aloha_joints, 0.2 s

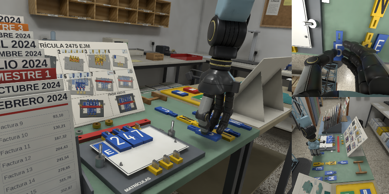R joints -12 38 -13 128 30 17 45, 556 0 65, 0 0 -100, 30 -95 0, 12, tips 0 -21 176, 30 15 178, 0 15 178, -30 15 178. Torso joints 624. Base. Camera 97 511 335, 82 -49 -29, -49 -87 9
[-0.203, 0.661, -0.234, 2.235, 0.521, 0.291, 0.781, 0.08, 0.000, -0.021, 0.176, 0.030, 0.015, 0.178, 0.000, 0.015, 0.178, -0.030, 0.015, 0.178, 0.624, 0.000, 0.000, 0.000]

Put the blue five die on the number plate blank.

[-0.318, 0.600, -0.320, 2.216, 0.486, 0.388, 0.871, 0.00, 0.000, 0.011, 0.159, 0.030, -0.002, 0.171, 0.000, -0.002, 0.171, -0.030, -0.002, 0.171, 0.624, 0.000, 0.000, 0.000]
